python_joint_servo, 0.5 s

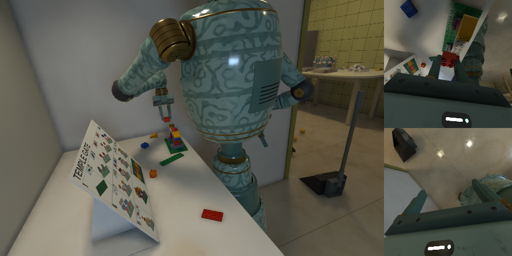R joints -44 9 0 117 134 111 113, 26 -335 732, -34 -30 -89, -62 78 -3, 110. L joints 61 19 -75 92 128 -139 100, 366 93 920, -34 15 -93, -40 -91 0, 30. Torso joints 396. Base. Camera -492 624 1240, 72 -59 -37, -66 -75 -8
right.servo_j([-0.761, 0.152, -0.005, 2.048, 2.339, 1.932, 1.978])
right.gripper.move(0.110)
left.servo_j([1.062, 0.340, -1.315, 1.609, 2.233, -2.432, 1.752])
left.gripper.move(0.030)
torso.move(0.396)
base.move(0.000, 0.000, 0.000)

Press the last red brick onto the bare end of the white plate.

right.servo_j([-0.760, 0.152, -0.004, 2.046, 2.341, 1.930, 1.978])
left.servo_j([0.997, 0.248, -1.298, 1.518, 2.125, -2.412, 1.718])
left.gripper.move(0.021)
